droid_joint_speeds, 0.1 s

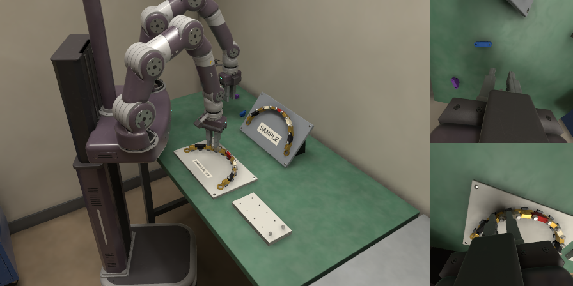R joints -40 21 38 103 -1 18 -19, 312 20 896, 0 -1 -100, 86 -51 0, 22. L joints 16 15 34 102 0 29 -69, 393 287 954, 0 0 -100, -80 -60 0, 26. Torso joints 745. Base. Camera 267 -1169 1753, 4 81 -59, 100 -4 1

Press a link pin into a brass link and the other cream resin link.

[0.01, -0.05, -0.02, 0.03, 0.00, 0.04, -0.01, 0.77, 0.00, 0.00, 0.00, 0.00, 0.00, 0.00, 0.00, 0.72, 0.001, 0.000, 0.000, 0.00]
